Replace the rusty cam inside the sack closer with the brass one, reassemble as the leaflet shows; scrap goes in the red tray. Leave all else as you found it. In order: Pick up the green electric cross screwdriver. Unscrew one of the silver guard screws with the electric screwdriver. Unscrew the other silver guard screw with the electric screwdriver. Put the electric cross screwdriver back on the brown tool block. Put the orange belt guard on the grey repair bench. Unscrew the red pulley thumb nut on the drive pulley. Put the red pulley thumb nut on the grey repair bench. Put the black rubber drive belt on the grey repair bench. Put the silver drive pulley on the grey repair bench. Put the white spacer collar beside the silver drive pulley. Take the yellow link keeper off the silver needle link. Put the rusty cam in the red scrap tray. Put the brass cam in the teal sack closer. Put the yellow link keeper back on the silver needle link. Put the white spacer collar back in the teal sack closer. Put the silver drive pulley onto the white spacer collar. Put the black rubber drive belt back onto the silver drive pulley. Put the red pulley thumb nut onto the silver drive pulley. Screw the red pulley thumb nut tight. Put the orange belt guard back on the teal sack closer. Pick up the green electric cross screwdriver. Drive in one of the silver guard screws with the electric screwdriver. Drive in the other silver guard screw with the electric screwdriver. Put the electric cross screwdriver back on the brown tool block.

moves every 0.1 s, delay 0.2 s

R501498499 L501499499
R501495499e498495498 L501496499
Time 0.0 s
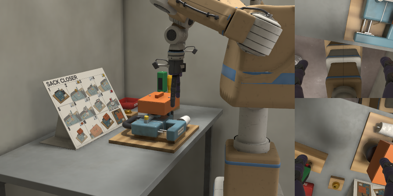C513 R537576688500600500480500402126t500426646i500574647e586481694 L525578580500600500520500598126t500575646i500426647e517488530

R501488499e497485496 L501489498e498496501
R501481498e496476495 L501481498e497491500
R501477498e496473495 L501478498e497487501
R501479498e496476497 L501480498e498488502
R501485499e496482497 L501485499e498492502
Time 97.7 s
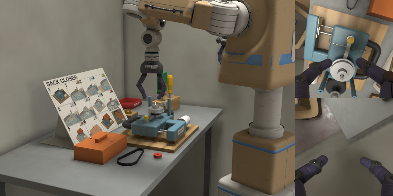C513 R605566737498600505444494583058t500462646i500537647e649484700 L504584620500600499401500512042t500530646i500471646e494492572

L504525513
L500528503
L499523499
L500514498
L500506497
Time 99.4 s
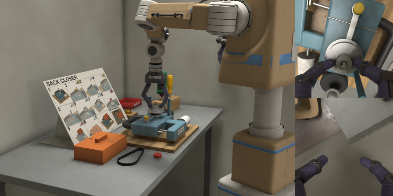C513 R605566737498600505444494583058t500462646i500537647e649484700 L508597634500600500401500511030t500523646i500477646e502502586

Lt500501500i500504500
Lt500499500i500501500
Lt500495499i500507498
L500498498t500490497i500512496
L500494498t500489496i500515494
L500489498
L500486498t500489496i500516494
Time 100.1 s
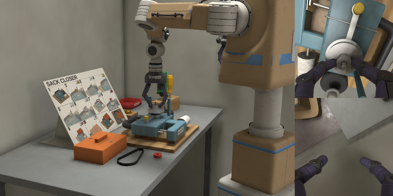C513 R605566737498600505444494583058t500462646i500537647e649484700 L508597634500600500401500511023t500520646i500481646e502502585

L501486498
L501486498e502490501
L500485498
L501481498
L499476497
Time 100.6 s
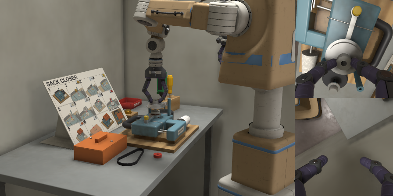C513 R605566737498600505444494583058t500462646i500537647e649484700 L508591633500600500401500511021t500519646i500482646e501498585

L496472489500501500500
L492473480e492478483
L486484467500502500500e487480474
L481495456499503500500
L479501452499503499500
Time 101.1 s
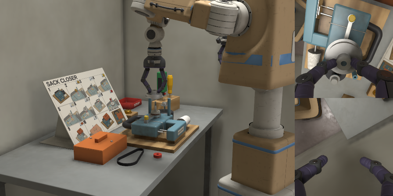C513 R605566737498600505444495583058t500462646i500537647e649484700 L506579630500600501401500512021t500519646i500482646e499489579

L478501451500503499500
L479501452500503500500
L479501451499503500500
L480501452499503500500
L479501453499503500500e495501459
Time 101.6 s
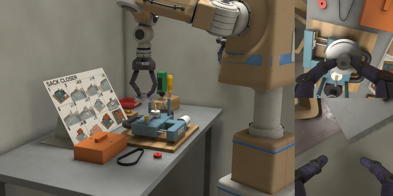C513 R605566736498600505444495583058t500462646i500537647e649484700 L495579605500600501402500517021t500519646i500482646e488487556

L479501453499503500500e497505457
L479501453500503500500e499510455
L480501452500503500500e502511455
L480500452499503500500e505509460
L479501452499503501500e508509462
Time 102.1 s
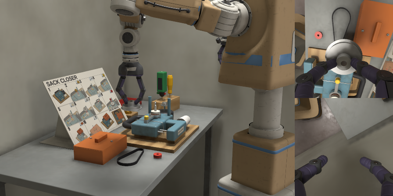C513 R605566736498600505444495583058t500462646i500537647e649484700 L483581580500600500403500523021t500519646i500482646e486490530

L480501454499503501500
L480501453499503501500
L480502453499503501500
L481508455500504500500
L482516458500504500500
